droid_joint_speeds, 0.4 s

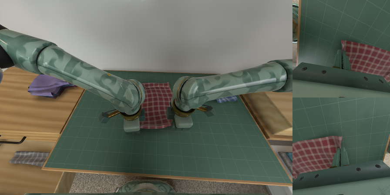R joints 102 35 -106 128 108 -92 29, 373 -117 854, 1 1 -100, -100 -4 -1, 2. L joints 112 18 -115 123 109 -79 42, 360 49 854, 0 0 -100, 99 11 0, 2. Torso joints 254. Base. Head 0 52. Camera 177 0 1282, 62 0 -78, 0 -100 0

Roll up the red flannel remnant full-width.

[0.45, 0.00, 0.16, 0.04, 0.58, -0.13, 0.03, 0.98, 0.37, 0.12, 0.23, 0.04, 0.55, -0.19, -0.32, 1.00, 0.000, 0.000, 0.000, 0.000, 0.00, 0.00]
